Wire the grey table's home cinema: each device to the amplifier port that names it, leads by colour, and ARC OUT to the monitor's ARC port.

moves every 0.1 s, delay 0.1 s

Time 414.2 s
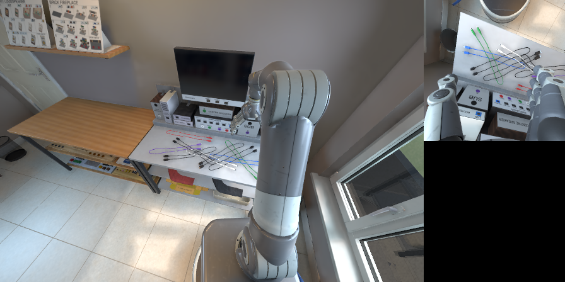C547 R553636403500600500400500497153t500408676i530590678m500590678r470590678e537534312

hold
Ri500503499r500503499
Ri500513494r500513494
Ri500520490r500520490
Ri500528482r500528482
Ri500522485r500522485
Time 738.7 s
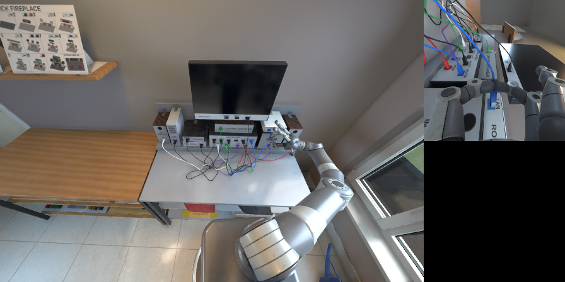C547 R599666414407494535506400498000t500487658i530595676m500508660r470605672e621638307

hold
hold
hold
hold
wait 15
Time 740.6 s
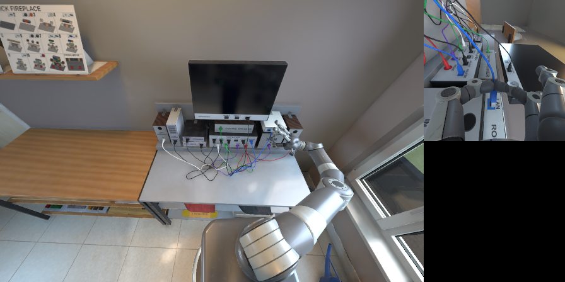C547 R599666414407494535506400498000t500487658i530595676m500508660r470605672e621638307

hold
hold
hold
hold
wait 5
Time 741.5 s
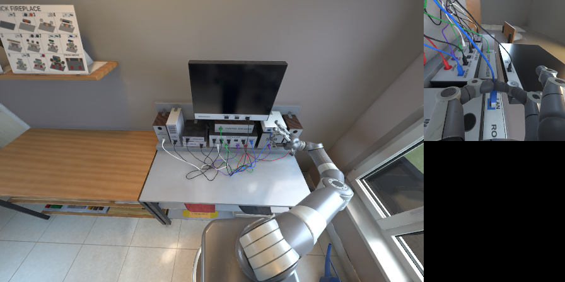C547 R599666414407494535506400498000t500487658i530595676m500508660r470605672e621638307

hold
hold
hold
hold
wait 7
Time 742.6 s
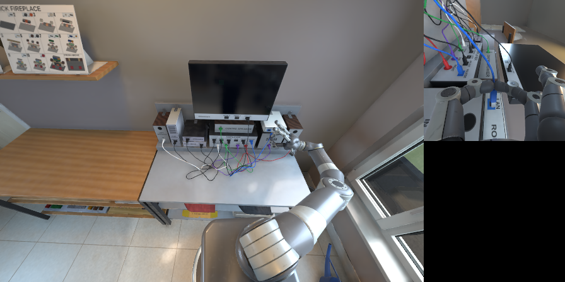C547 R599666414407494535506400498000t500487658i530595676m500508660r470605672e621638307

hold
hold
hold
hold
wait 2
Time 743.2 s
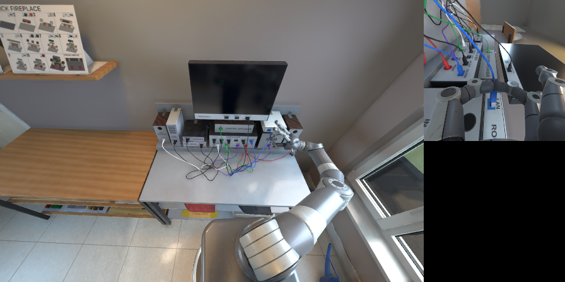C547 R599666414407494535506400498000t500487658i530595676m500508660r470605672e621638307

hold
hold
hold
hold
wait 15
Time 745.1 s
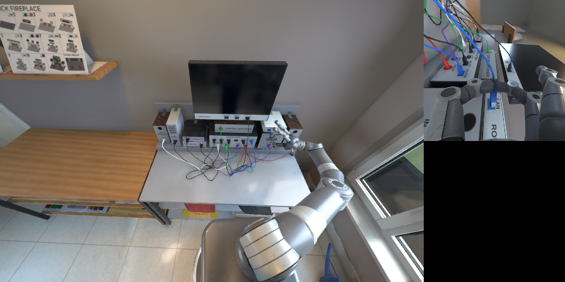C547 R599666414407494535506400498000t500487658i530595676m500508660r470605672e621638307

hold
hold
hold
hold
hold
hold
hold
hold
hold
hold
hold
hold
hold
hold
Rt500514491
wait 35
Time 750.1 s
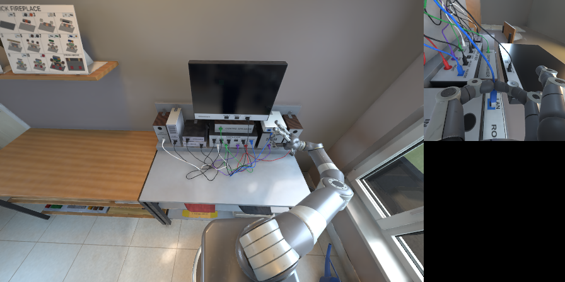C547 R599666414407494535506400498000t500487659i530595676m500508660r470605672e621638307

hold
hold
hold
hold
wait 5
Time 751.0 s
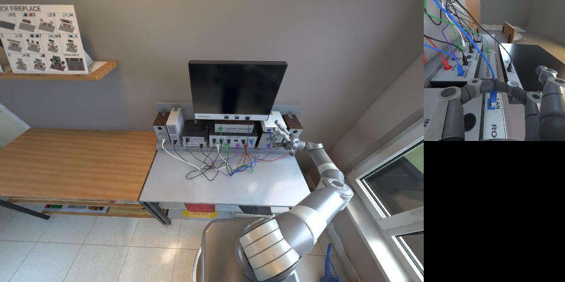C547 R599666414407494535506400498000t500487659i530595676m500508660r470605672e621638307

hold
hold
hold
hold
hold
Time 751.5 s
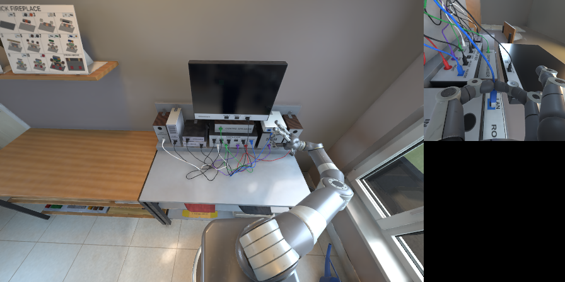C547 R599666414407494535506400498000t500487659i530595676m500508660r470605672e621638307

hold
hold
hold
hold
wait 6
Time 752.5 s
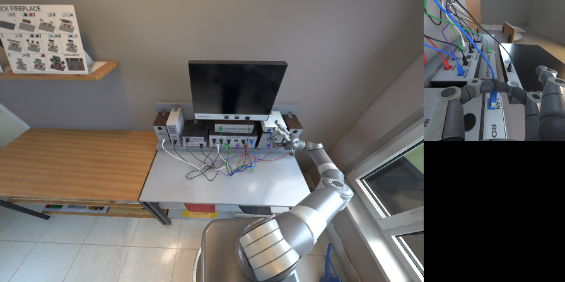C547 R599666414407494535506400498000t500487659i530595676m500508660r470605672e621638307

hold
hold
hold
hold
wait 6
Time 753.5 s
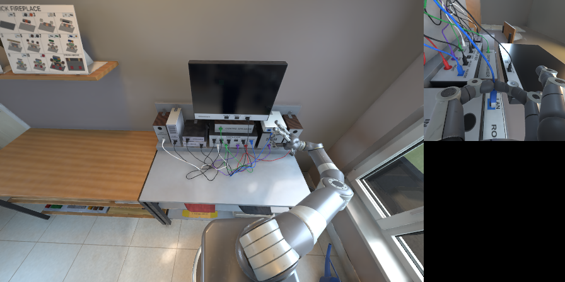C547 R599666414407494535506400498000t500487659i530595676m500508660r470605672e621638307

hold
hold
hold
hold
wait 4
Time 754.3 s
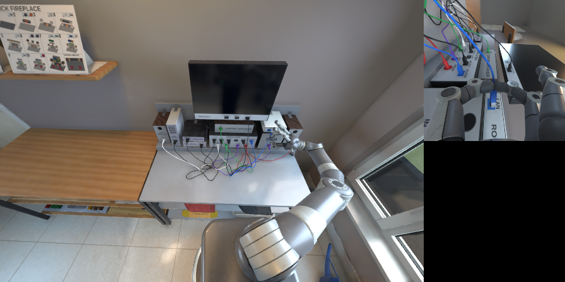C547 R599666414407494535506400498000t500487659i530595676m500508660r470605672e621638307

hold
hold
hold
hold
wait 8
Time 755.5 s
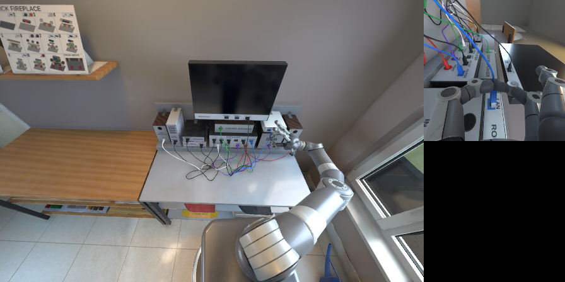C547 R599666414407494535506400498000t500487659i530595676m500508660r470605672e621638307

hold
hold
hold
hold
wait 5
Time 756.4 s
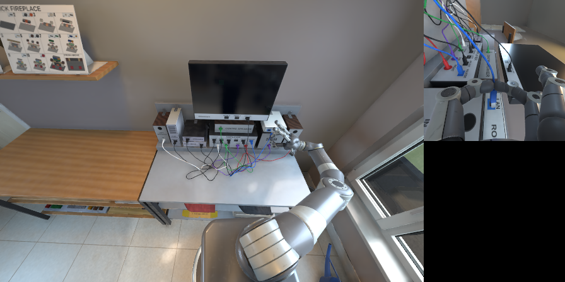C547 R599666414407494535506400498000t500487659i530595676m500508660r470605672e621638307

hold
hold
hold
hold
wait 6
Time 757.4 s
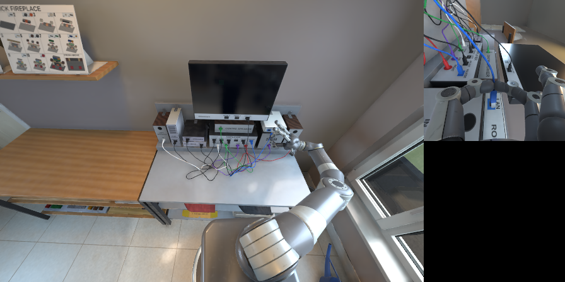C547 R599666414407494535506400498000t500487659i530595676m500508660r470605672e621638307

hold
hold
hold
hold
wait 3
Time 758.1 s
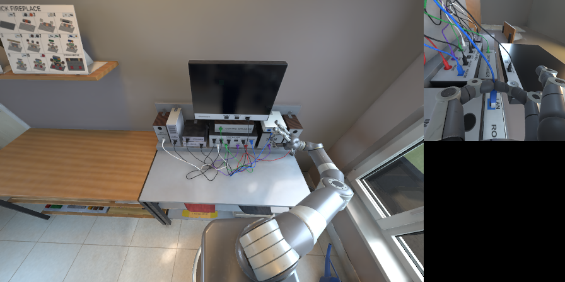C547 R599666414407494535506400498000t500487659i530595676m500508660r470605672e621638307

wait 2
R500499500
Re501502499
Re502504498
Re503505497
Re504505497
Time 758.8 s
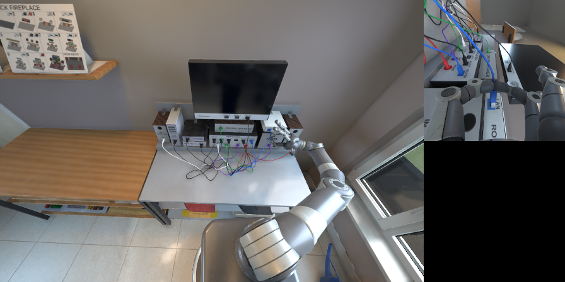C547 R599664414407494535506400498000t500487659i530595676m500508660r470605672e621637306

Re504505496
Re504506496
Re504507496
R500499500e504508496
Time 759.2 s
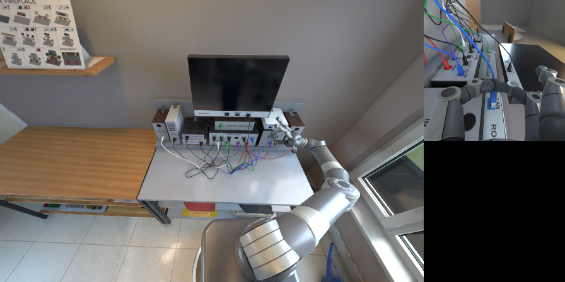C547 R599658414407494535506400498000t500487659i530595676m500508660r470605672e623634304

Re504508496
Re503509496
Re503508497
Re503508497
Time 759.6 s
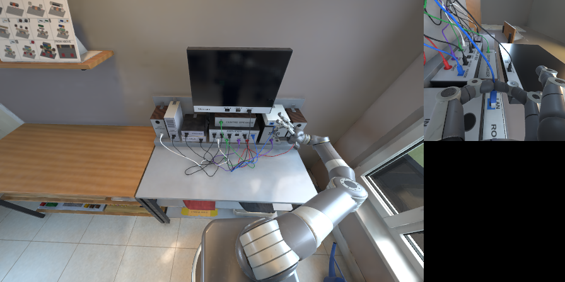C547 R599650414407494535506400498000t500487659i530595676m500508660r470605672e625629302

Re503510496
Re503510496
Re503509496
Re502510497
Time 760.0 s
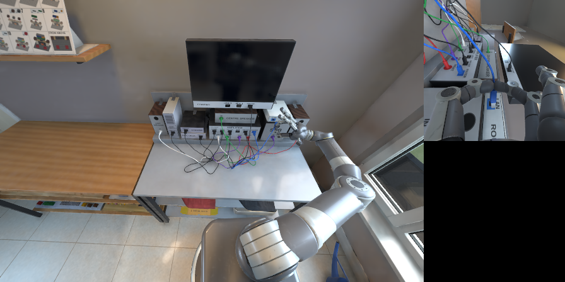C547 R599640414407494535506400499000t500487659i530595676m500508660r470605672e626624301

Re502510497
Re502511497
Re501511498
Re500509498
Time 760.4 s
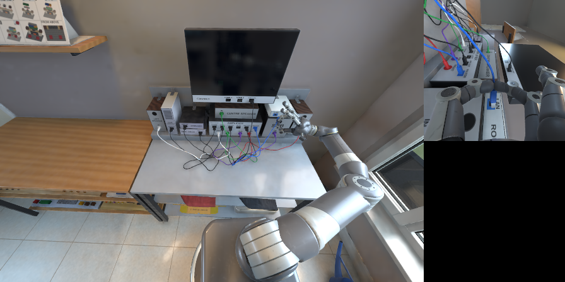C547 R599630414407494535506400499000t500487659i530595676m500508660r470605672e626619299

Re500510499
Re500511498
R500500500e500509498
Re500508499
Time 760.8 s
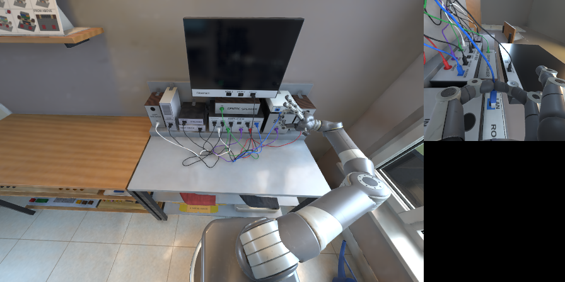C547 R599621414407494535506400499000t500487659i530595676m500508660r470605672e626613299

Re500507499
Re500506499
Re500505500
R500501500e499504499
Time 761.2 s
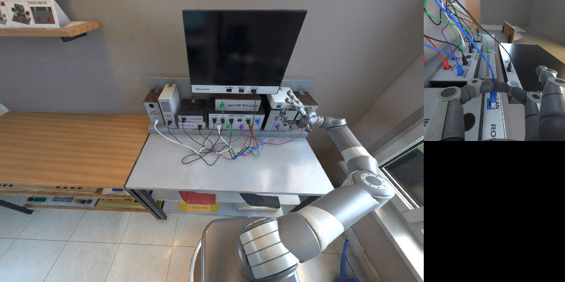C547 R599616414407494535506400499000t500487659i530595676m500508660r470605672e627611299

Re500505501
hold
hold
hold
